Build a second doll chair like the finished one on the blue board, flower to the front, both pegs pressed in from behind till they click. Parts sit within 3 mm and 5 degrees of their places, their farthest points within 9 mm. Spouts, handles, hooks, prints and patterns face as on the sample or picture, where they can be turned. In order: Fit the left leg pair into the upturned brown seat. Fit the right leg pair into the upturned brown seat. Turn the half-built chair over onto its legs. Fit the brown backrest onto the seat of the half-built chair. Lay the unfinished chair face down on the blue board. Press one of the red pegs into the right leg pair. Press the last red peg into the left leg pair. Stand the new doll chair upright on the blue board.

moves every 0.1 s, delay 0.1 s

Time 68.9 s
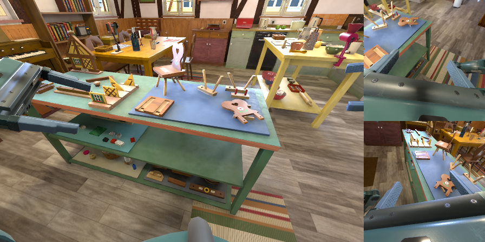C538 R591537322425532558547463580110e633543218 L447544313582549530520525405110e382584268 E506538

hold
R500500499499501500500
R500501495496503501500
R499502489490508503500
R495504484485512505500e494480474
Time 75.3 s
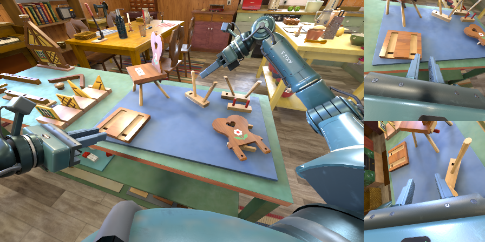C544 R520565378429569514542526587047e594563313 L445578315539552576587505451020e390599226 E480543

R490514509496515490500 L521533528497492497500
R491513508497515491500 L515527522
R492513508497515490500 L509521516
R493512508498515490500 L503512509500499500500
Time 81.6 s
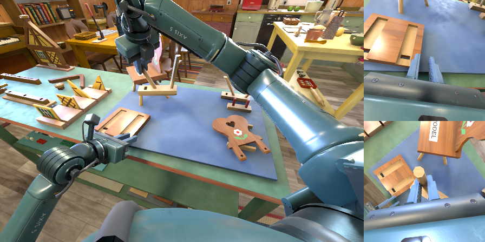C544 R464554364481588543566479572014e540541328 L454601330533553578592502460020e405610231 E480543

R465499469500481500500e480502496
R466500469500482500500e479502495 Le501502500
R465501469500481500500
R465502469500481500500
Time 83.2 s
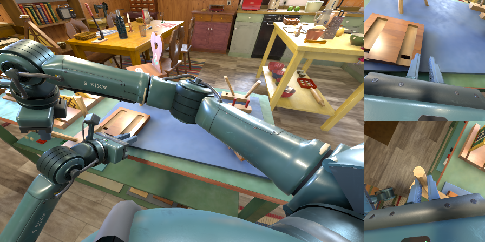C544 R406578312454589503465479591014e504551313 L454601330533553578592502460020e405610231 E480543

R502512505e503511500
R501504502500500500500e501507499
Re501501500
hold
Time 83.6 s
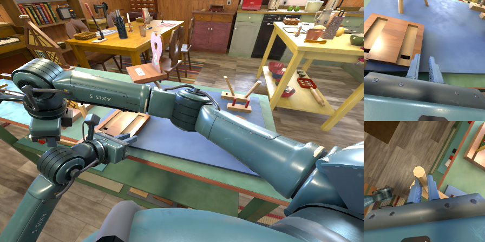C544 R406585313453588502463479591014e504556312 L454601330533553578592502460020e405610230 E480543

R500500501
R500500501
R500500502500499500500
R501499503
R502499504
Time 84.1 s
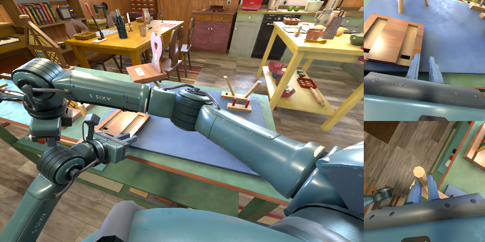C544 R406584313453588501463479590014e504556313 L454601330533553578592502460020e405610230 E480543

R502500505
R501500505
R501500505
R502500506
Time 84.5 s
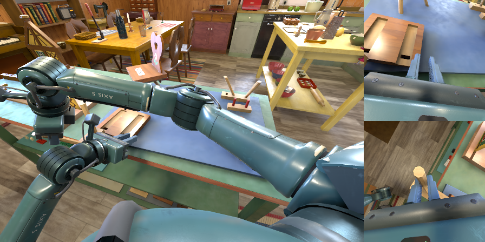C544 R407584315453588501463479590014e505556313 L454601330533553578592502460020e405610230 E480543

R503501507
R503501509
R503500509
R502500506
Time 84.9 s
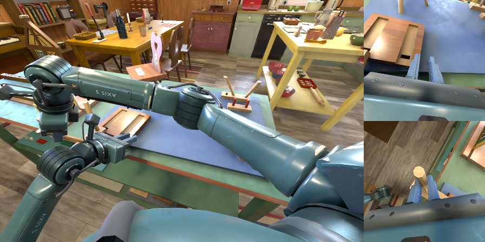C544 R408584318453588501463479590014e506556314 L454601330533553578592502460020e405610230 E480543

R501500503
hold
hold
R503500509501501500500
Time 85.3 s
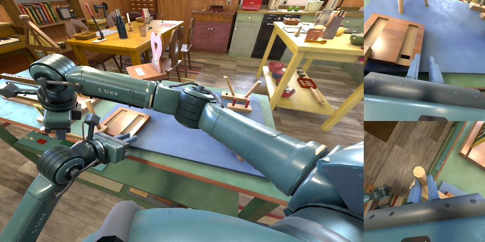C544 R409584319453588501463479590014e507556314 L454601330533553578592502460020e405610230 E480543

R506500519
R509500526
R510500527500500500500
R511500528
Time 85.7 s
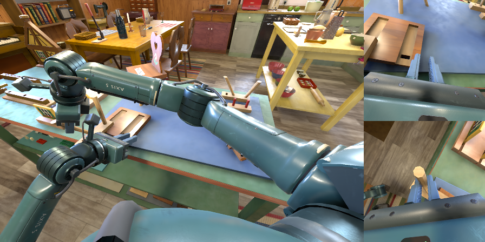C544 R412585327453588502464479591014e509555316 L454601330533553578592502460020e405610230 E480543

R511499528
R510499527
R510500527
R509500523
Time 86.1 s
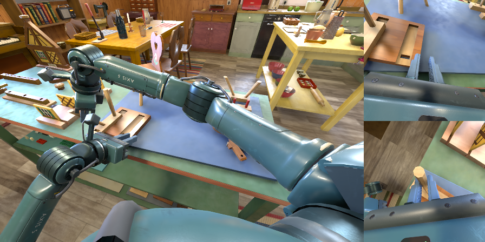C544 R417584339453589502464479591014e512554318 L454601330533553578592502460020e405610230 E480543

R507500518
R504500512
R503500508
R501500505
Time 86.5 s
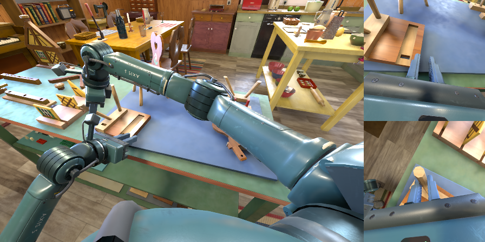C544 R419584346454589502464479591014e513553319 L454601330533553578592502460020e405610230 E480543

hold
R500500501
hold
R501499500 L499505499
R507496497502498501500 L498497495
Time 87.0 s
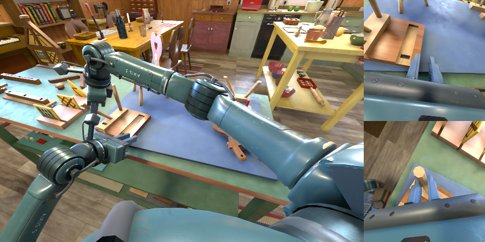C544 R420584347453588502464479591014e514553319 L454601330533553578592502460020e405610230 E480543

R515493492503495503500 L496487490498500500540
R525492486502491504500 L493477483501502501500
R531492482501489504500 L491475478504505503500
R534493482501488504500 L494483486508508506500
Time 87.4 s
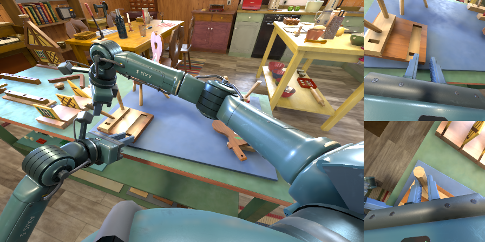C544 R426582343449586501459475587014e523556323 L452595326533554577591502459030e402608230 E480543

R534494482501487504500 L499492497510511508500
R535495483501487504500e535514504 L502497503511512508500
R535494483501488504500e534516501 L502497503511512508500
R535494483500488504500e534512500 L502498503511512508500
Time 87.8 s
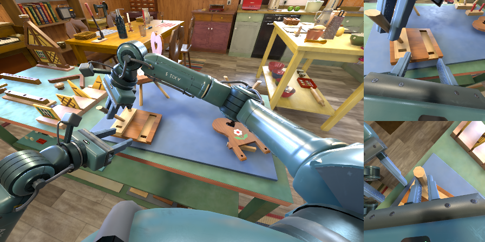C544 R441579336444583493445470578014e540562326 L451590323540547579583518447060e395604225 E480543

R535494484500487504500 L503497503511512508500
R536494485500487504500 L503498503511512508500
R537494485500487505500 L502498502511512508500
R536494486500488505500 L503498502511512508500
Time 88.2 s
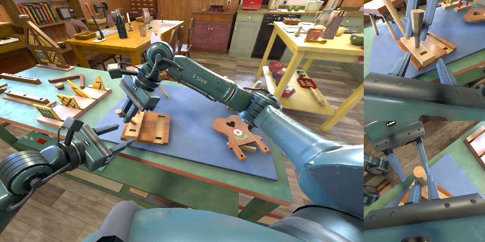C544 R456577328441579482434466567014e555567325 L452589324549540577569537437060e390600224 E480543

R537495487500488504500 L503497502511512508500
R537495487499487504500 L502498502511513508500
R536495488499488504500 L502498502511513508500
R532495490500489504500 L502498502511512508500
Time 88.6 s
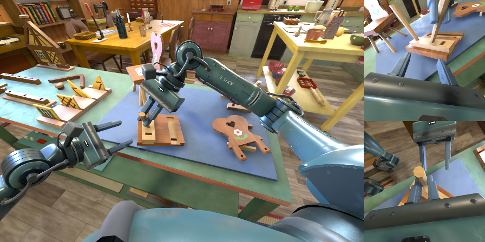C544 R472575322440574471425461554014e569570322 L453588325559534573551555434060e385594224 E480543

R525496492500491503500 L503498501511512509500
R514497496500495502500 L503498501511512509500e498497506
L502498502512512508500
L502498502512512508500
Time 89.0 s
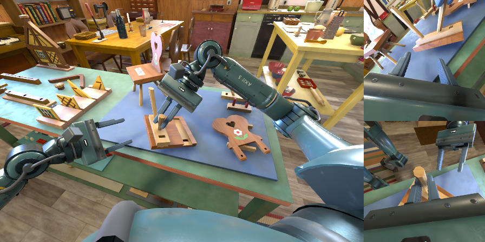C544 R483574319441572463421458545014e578571319 L454587326568530566530571436060e382591226 E480543

L503498501511512508500
L503498501511513509500
R500500500 L502499501511513509500
L502499501511512508500
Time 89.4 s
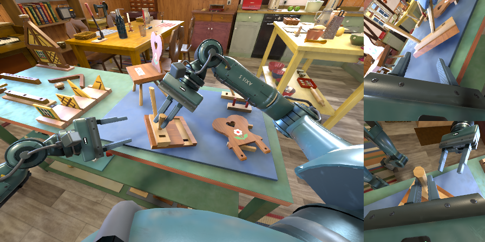C544 R483573319441571462421458545014e578571319 L456586327577529557509583446060e383591229 E480543

L502499501511512508500
L502499501511512508500
L501499502511512508500
L501499502511512509500
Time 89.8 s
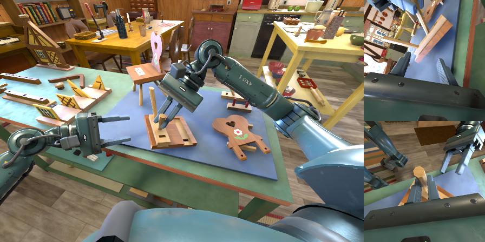C544 R483573319441571462421458545014e578571319 L456585327583530547490591460060e385591234 E480543

L502499501511512509500
L503500501511512508500
L506501503511511507500
L512504505507507505500
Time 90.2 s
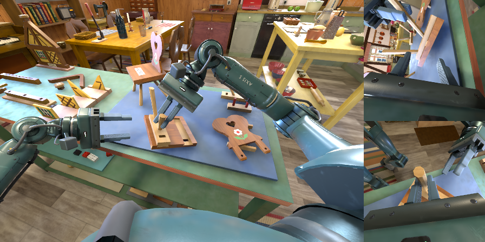C544 R483573319441571462421458545014e578571319 L457585328587533536473594480060e387590240 E480543

L517506506503503503500
L512505504
L504502502500500500500
hold
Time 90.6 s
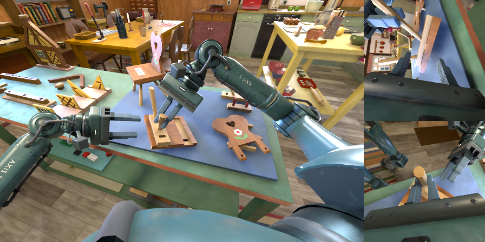C544 R483573319441571462421458545014e578571319 L463587330588535532467593488060e390591245 E480543

hold
L506503503501500499500
L514506506502500498500
L522509509
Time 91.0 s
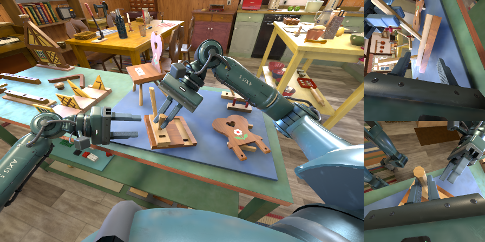C544 R483573319441571462421458545014e578571319 L464587331588535532467594489060e391592246 E480543

L526509510
L527509510
L525509509
L521508508
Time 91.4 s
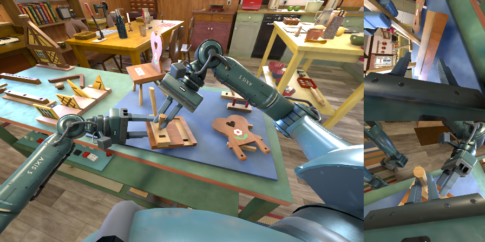C544 R483573319441571462421458545014e578571319 L474592335589533532468594490060e397594250 E480543

L515505506
L508502503
L502501501
hold
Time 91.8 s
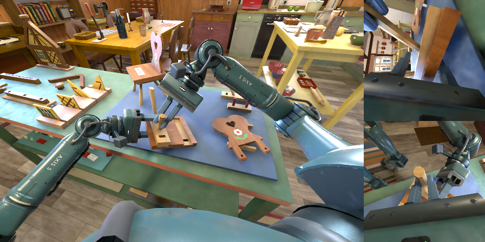C544 R483573319441571462421458545014e578571319 L481594337588533533468594490060e402595254 E480543

L500500499500500500460
L500500499500500500460
L500500500500500500460
L500500500500500500460
